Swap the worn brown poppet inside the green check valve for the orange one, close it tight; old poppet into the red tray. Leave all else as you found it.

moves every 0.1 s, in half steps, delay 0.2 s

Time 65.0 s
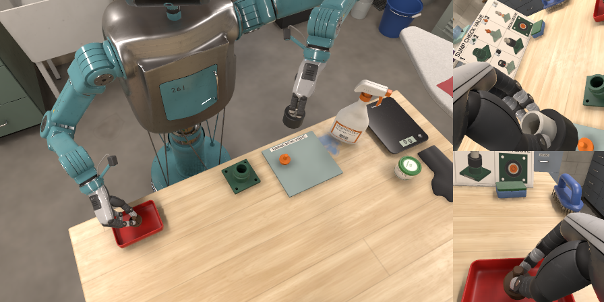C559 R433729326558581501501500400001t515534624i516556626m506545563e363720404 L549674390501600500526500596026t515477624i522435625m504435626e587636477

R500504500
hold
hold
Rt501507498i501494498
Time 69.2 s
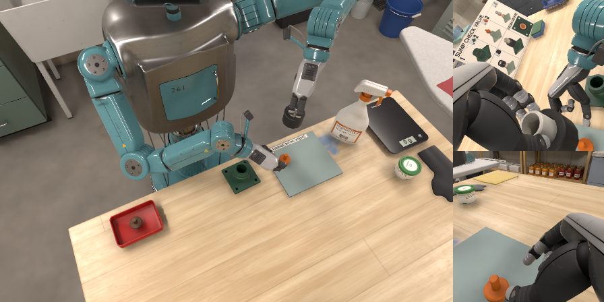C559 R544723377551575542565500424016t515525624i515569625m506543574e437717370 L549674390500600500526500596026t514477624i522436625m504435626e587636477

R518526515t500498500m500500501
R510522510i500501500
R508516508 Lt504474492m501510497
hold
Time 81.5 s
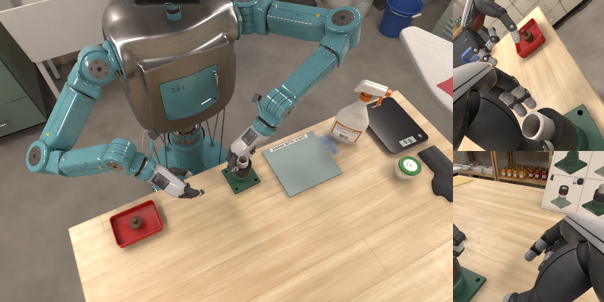C559 R479708347555575537557499418032t515514624i515579626m507544574e373703363 L513713369501600499578501562040t515482625i521427626m504427625e580645434

Lt500499499i500501499m500500499
Lt500499499m500500499
hold
hold
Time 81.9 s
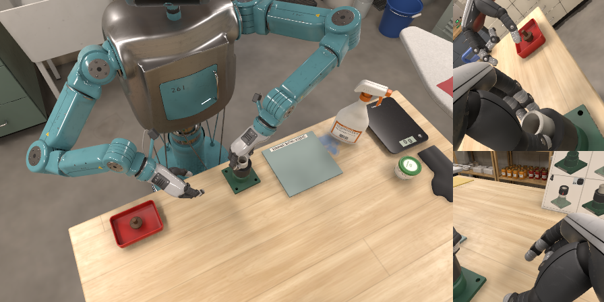C559 R479708347555575537557499418032t515514624i515579626m507544574e373703363 L513713369501600498578501562030t515478625i522433626m504433626e580645434

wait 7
L500500502
hold
hold
hold
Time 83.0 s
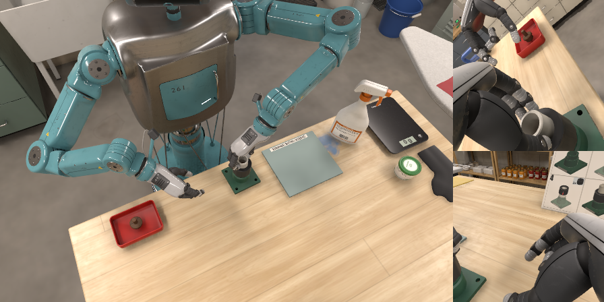C559 R479708347555575537557499418032t515514624i515579626m507544574e373703363 L513713369501600499578501562030t515478625i522433625m504432625e580645434

Lt500499500
Lt499500500i500501500m500501500
L502500500500498500500t500501500i500499500m500499500
Lt500502500i500498500m500498500
L500500500t500503500i500497500m500497500
Lt500503500i500496500m500496500
Lt500504500i500493500m500493500
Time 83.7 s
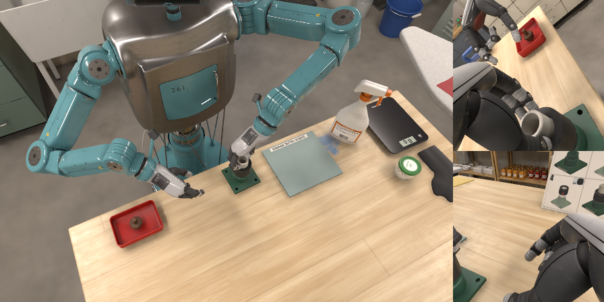C559 R479708347555575537557499418032t515514624i515579626m507544574e373703363 L513713369500600499578501563034t515480625i522431625m504431625e580645434

Lt500502500
hold
Li499498500m500498500
L500500500502500500500t501506500i499493500m500494500
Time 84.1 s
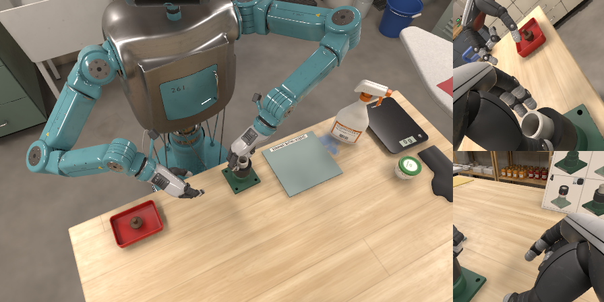C559 R479708347555575537557499418032t515514624i515579626m507544574e373703363 L513713369501600499578501563044t515483625i522424625m504424625e580645434

L500500500502498502500t501511500i500488500m500488500
L500500500502494502500
L500500500500492502500i500494500
L500500500500492500500
L502502500500494500500
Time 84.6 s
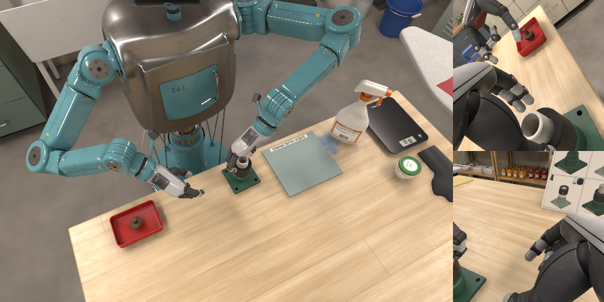C559 R479708347555575537557499418032t515514624i515579626m507544574e373703363 L513713369500600500576500565064t515492625i521413625m504413625e580645434

L500516500500494500500
L500530500e496502493
L500536500500496500500
L500534500500496500500
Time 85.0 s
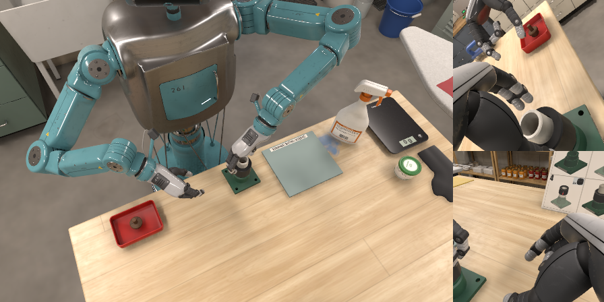C559 R479708347555575537557499418032t515514624i515579626m507544574e373704363 L513715369500600500573500569067t515494625i521413625m504412625e579645433

L500522502
L500506500500498500500
hold
hold
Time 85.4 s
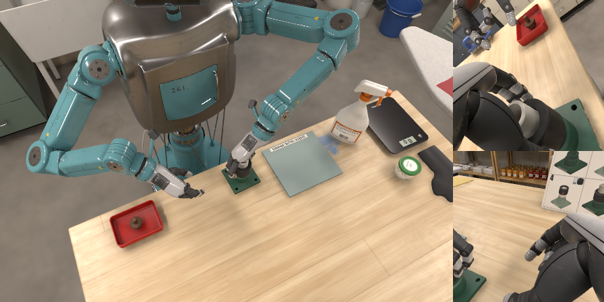C559 R479708347555575537557499418032t515514624i515579626m507544574e373704363 L513721369500600500571500570067t515494625i521413625m504412625e579646432

L500500500500502500500t500498500i500504500m500503500
L502500498t500493500i500509500m500508500
L502500498500502498500t500489500i500513500m500512500
L500500500500504498500t500489500i500511500m500512500
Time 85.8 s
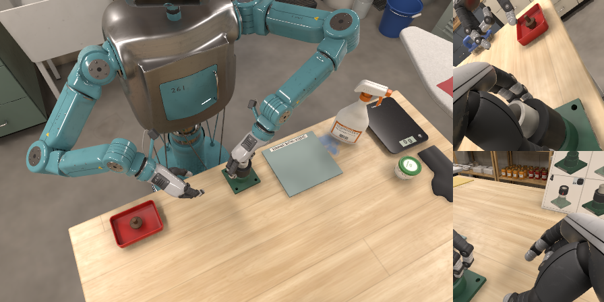C559 R479708347555575537557499418032t515514624i515579626m507544574e373704363 L513721369500600500571500570064t516493625i521414625m504413625e579646432

L498500500500508500500t499502500i500499500m500505500
L500502500500516500500t500494499i500504499m500501499
L500502502500538500500t501477497i500514498m500506498e508548498
L500502502502560500500t502462491i499524495m500511497e509582494
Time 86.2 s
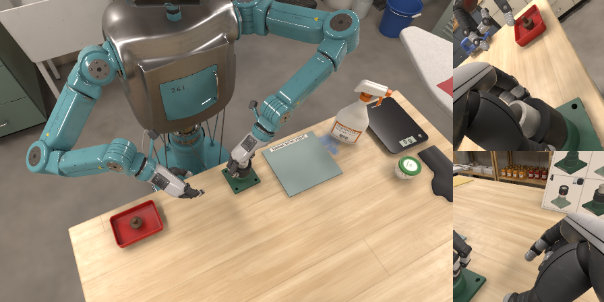C559 R479708347555575537557499418032t515514624i515579626m507544574e373704363 L513721369500600500575500567054t515491625i521420625m504422626e579648432

L500500502500572500500t503459489i499526494m501513497e496590482
L500502502500588500500t503459488i499528493m501515496
L500502502500602500500i499529493
L500502502500610500500m501516496
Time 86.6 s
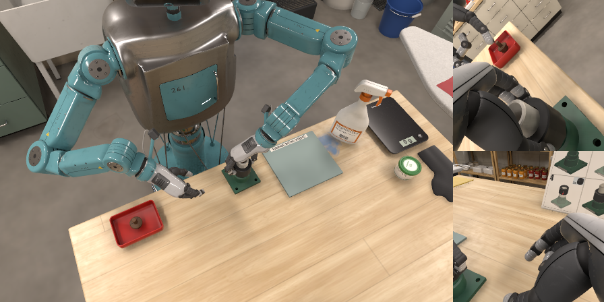C559 R479708347555575537557499418032t515514624i515579626m507544574e373703363 L513721369500600500596500527050t515487624i521421625m504422625e578664428

L500502502500612500500e428510426
L500502502500612498500
L500502502500612498500t503462490i500526494m501514497e417486432
L500502500500612498500t503463491i500524495m501513497
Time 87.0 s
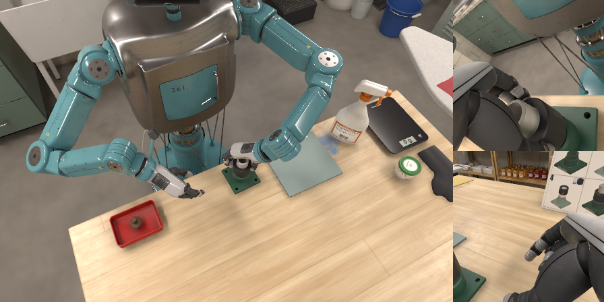C559 R479708347555575537557499418032t515514624i515579626m507544574e373703363 L513721369499600500586501449050t515488624i520422625m504423625e564668413

L502502500499612496500t503464491i500522495m501511497e422482454
L502502500499612496500t502466492e431466466
L502502500499612496500t502467492i499521495m500510497
L502504500500612498500t501468493i499520496
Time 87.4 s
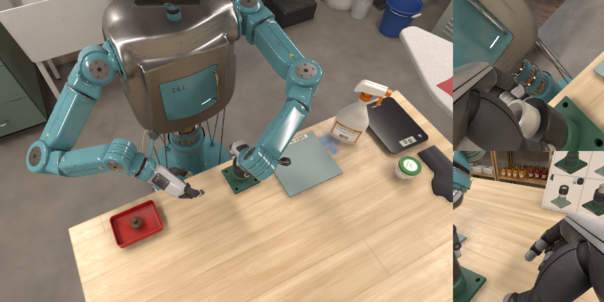C559 R479708347555575537557499418032t515514624i515579626m507544574e373703363 L513721370499600500520500402051t516488624i521422625m504423625e548663403

L502502500498608498500
L502502500498570498500t501466492i499521495
L500502500500528498500t501465492i499522495m501510497
hold
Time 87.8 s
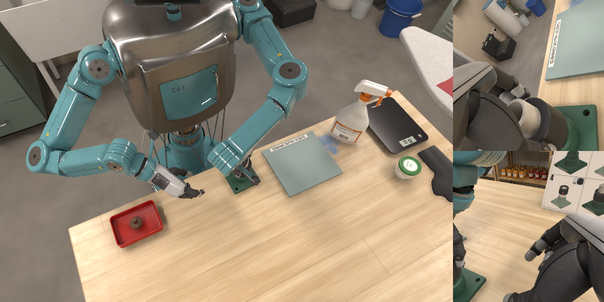C559 R479708347555575538557499418032t515514624i515579626m507544574e373703363 L514721370499600501446500416051t517489624i521422625m504424625e543661401

Lt500464491i499523495m501511497
L500500500500500500500
hold
hold
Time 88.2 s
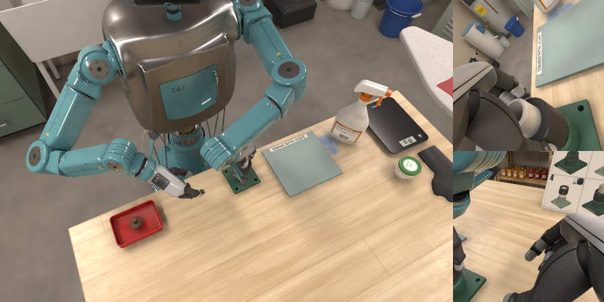C559 R479708347555575538557499418032t515514624i515579626m507544574e373703363 L514721369499600501441501419051t517489624i521422625m504424625e543661400

hold
L500502500498498498500t500468493i499521496m500510498
L500502500495498497500t499485499i500509499m500504499
L500502500495494497500t500501500i500499500m500499500
